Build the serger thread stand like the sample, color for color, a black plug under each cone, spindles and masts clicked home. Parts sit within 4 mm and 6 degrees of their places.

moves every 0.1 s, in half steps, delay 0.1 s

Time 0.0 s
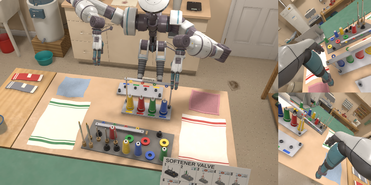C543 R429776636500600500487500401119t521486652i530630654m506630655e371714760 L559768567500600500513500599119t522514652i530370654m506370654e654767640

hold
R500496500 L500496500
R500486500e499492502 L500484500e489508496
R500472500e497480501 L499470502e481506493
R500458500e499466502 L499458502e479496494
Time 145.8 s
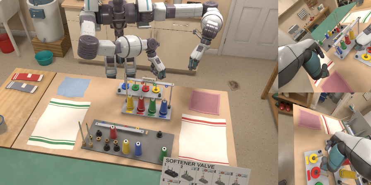C543 R535796606486599505565513425025t525528641i525592645m508555603e427708568 L591755582500600500555500583014t524467634i526418636m508445593e636717710

Rt498465507i507527505m501563541
Rt497479500i507511500m502549517
Rt497489498i504506498m502531502
Rm501516500
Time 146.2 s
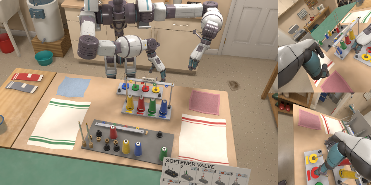C543 R535796606486599505565513425112t522490653i532626655m508619655e427708568 L591755582500600500555500583014t524467634i526418636m508445593e636717710

hold
Rt500499500m500503500
R500494500t500507501i500500499m500495500
R500478500t500511501i500497499m500491500
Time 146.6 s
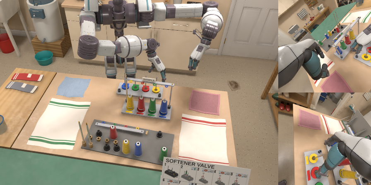C543 R535796606486599505565513425119t521486652i533624655m509630655e427708568 L591755582500600500555500583014t524467634i526418636m508445593e636717710

R499454497t500512501i500495499m500489500
R498426495t501510501i501494499m500489500e485450505
R495404491500502500500i501493499m500489500e480436507
R493392484499504497500i500491500m500489500e472430511
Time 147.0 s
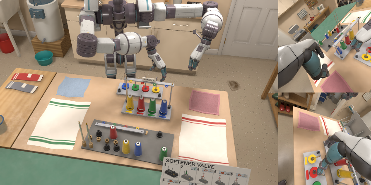C543 R535785606486599505565513425095t522501656i534617655m509617654e424699569 L591755581500600500555500583014t524467634i526418636m508445593e636717710

R490392477499504497500t500501498i500490500m500489500
R487394467499504497500t499505499i500490500m500489500
R480402453501506498500t499508500i500489500m500489500
R473412438499506497500t500510500i500489500m500489500
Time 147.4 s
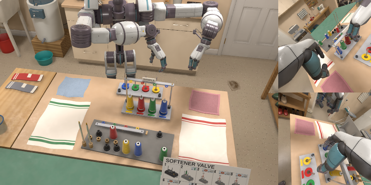C543 R532763601489599504563511423078t522505653i534604655m509603655e415688571 L591755582500600500555500583014t524467634i526418636m508445593e636717710

R468430423499506497500t500511500i500489500m500489500e432470510
R462452410499506497500t500510500i500489500m500489500e428482508
R460476400499506497500t500510500i500493500m500495500
R460498394499506497500t500510500i500494500m500495500
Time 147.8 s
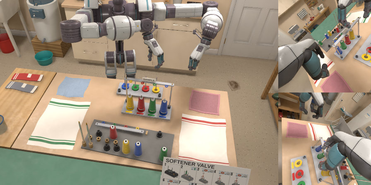C543 R525749584491599504559509420052t521517653i534590655m509589655e401685572 L591755582500600500555500583014t524467634i526418636m508445593e636717710

R467512393497506497500t500511500i500496500
R476526392497506497500t500500499m500498500e460528499
R485538395497506497500t500503499i500496499m500496499e475530497
R496546400497506497500t500502500i500499500m500499500e490536494
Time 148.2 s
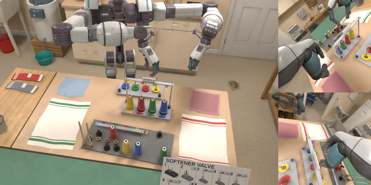C543 R520752565493600504557508418039t521527653i534586655m509586655e393690572 L591755581500600500555500583014t524467634i526418636m508445593e636717710

R503558405497506497500t500504500e502544490
R511564407497506497500t500500501e513546490
R517572412497508497500t500503500i500499500m500499500e522550487
R524574417497508497500i500501500m500501500e530550488
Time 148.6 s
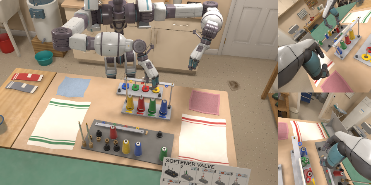C543 R520764542495600504553506415036t521528653i534585655m509584654e394700570 L591755582500600500555500583014t524467634i526418636m508445593e636717710

R530580424495506496500e537554489
R533578427495506496500i500501500e540552490
R533582431495506496500e544554492
R533584431497506497500e546556492
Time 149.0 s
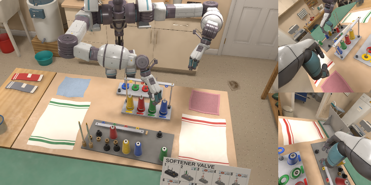C543 R525778527497600502549504413034t522531653i534586655m509585654e400708568 L591755582500600500555500583014t524467634i526418636m508445593e636717710

R535584432497506497500e549556496
R534588434497506497500e553560497
R533588438495504496500e551558501
R530588445e551556503
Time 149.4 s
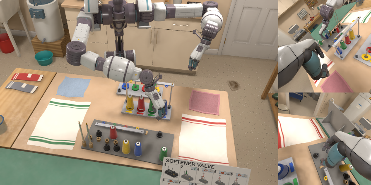C543 R531795513498600502546502411034t522531653i534586655m509585654e410720567 L591755582500600500555500583014t524467634i526418636m508445593e636717710

R523580458497502497500e543552504
R516560476
R508534490
R503514499
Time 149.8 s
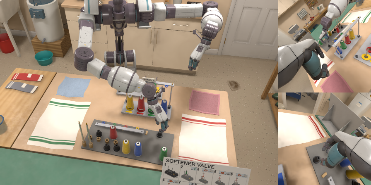C543 R536811503500600501544501410034t522531653i534586655m509585654e419730568 L591755581500600500555500583014t524467634i526418636m508445593e636717710

hold
hold
R502502501
hold
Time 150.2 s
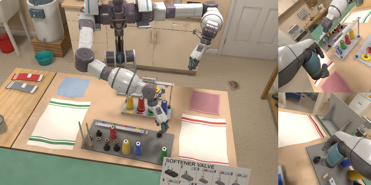C543 R536812503500600500544500410034t522531653i534586655m509585654e419731568 L591755582500600500555500583014t524467634i526418636m508445593e636717710

hold
R502500501
R502500501
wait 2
R502514501
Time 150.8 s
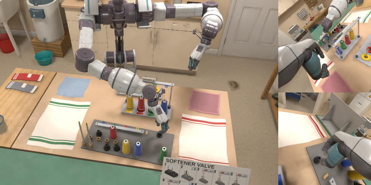C543 R537813503500600500544500410034t522531653i534586655m509585654e419732568 L591755582500600500555500583014t524467634i526418636m508445593e636717710

R503530503
R503552503
R502560501e513528505
R498552499
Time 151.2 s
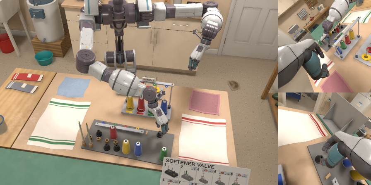C543 R537820504500600500544500410034t522531653i534586655m509585654e421737569 L591755582500600500555500583014t524467634i526418636m508445593e636717710

R498534499
R498516499
hold
hold
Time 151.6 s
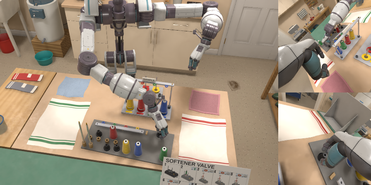C543 R537827503500600500545500410034t522531653i534586655m509585654e422739569 L591755582500600500555500583014t524467634i526418636m508445593e636717710

hold
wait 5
Rt500503500i500496500m500496500
Rt500505500i500494500m500495500
Ri500494500m500495500
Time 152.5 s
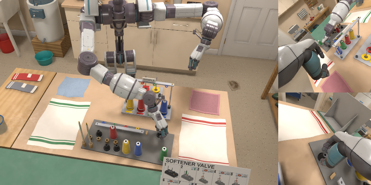C543 R537827504500600500545500410031t522532653i534584655m509583655e422739569 L591755582500600500555500583014t524467634i526418636m508445593e636717710

Rt500504500i500494500m500495500
Rt500503500i500494500m500495500
Rt499504500i500494500m500495500
Rt499504500i500494500m500495500
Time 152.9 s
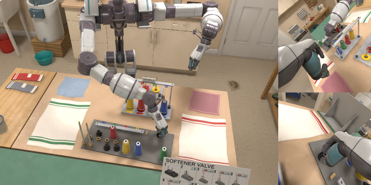C543 R537827504500600500545500410019t522537653i534576655m509577655e422739569 L591755582500600500555500583014t524467634i526418636m508445593e636717710

Rt500499500i500494500m500498500
Rt500502499i500498499m500499499
Rt501507498i499498498m500497498
R500500500t502513497i499497498m500496498
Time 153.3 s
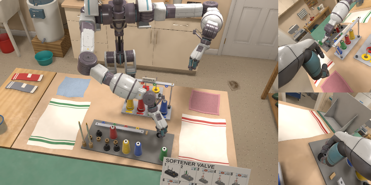C543 R537827504500600500545500410016t521537653i534572655m509575654e422739569 L591755582500600500555500583014t524467634i526418636m508445593e636717710

Rt501510498m500497499
R500490500t501508498
R500476500
R500450500m500496498
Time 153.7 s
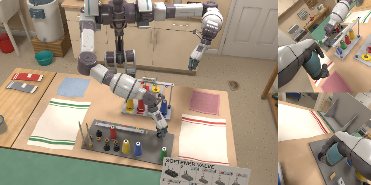C543 R537825504500600500545500410014t521539653i534573655m509575654e421738569 L591755582500600500555500583014t524467634i526418636m508445593e636717710

R499420502e488452491
R499398504e487436490
R500388506t501509498i499495499e486434492
R501388509502502501500e487438495
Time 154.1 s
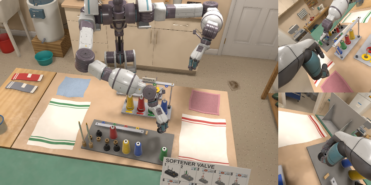C543 R537808504500600499544499410014t521539653i534573655m509575654e418727567 L591755582500600500555500583014t524467634i526418636m508445593e636717710

R499386513t501511497i499494498m499495498e488436497
R500384515e487434499
R500384522499502502500e489436500
R501392530t502510497e488440502
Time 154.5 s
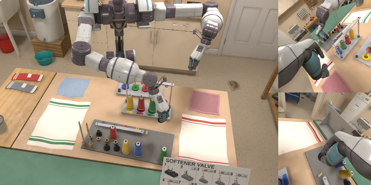C543 R537784507501600500543499410013t521540653i534572655m509575654e415714567 L591755581500600500555500583014t524467634i526418636m508445593e636717710

R501392537502502501500e486438503
R499392547e484436507
R497404561502502501500e484442507
R500416577e486446509
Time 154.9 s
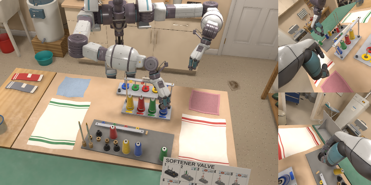C543 R536763516500600500542500409013t521540652i534573655m508575654e412701568 L591755582500600500555500583014t524467634i526418636m508445593e636717710

R500438592e486454508
R500458603500502500500e488462508
R499482611e491472505
R500492616502502501500e500478504
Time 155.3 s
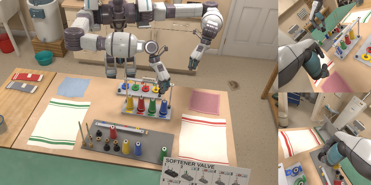C543 R536751535501600499540499409013t521540652i534573655m508575654e409693570 L591755582500600500555500583014t524467634i526418636m508445593e636717710

R499502618e503482503
R501500617502502501500e511480504
R501498617e519480505
R501502618501502503500e525482503
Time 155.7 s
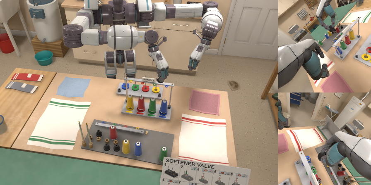C543 R536751556501600499539499408013t521540652i534573655m508575654e409690570 L591755581500600500555500583014t524467634i526418636m508445593e636717710

R501504618e530482505
R500510616504502501500e536484506
R500518614
R499542607502502501500
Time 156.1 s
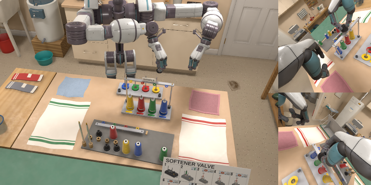C543 R536751580501600499538499408013t521540652i534573655m508575654e415686572 L591754582500600500555500583014t524467634i526418636m508445593e636717710

R502558598502502501500
R501578580e556528499
R501594563501502503500
R500602543
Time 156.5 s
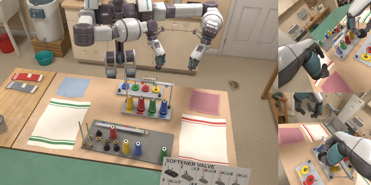C543 R536763600501600499537499407013t521540652i534573655m508575654e425690571 L591755582500600500555500583014t524467634i526418636m508445593e636717710

R500604528e535560494
R499590513t503510498i498493498e523552496
R500564506e514536497
R499536502e505522498
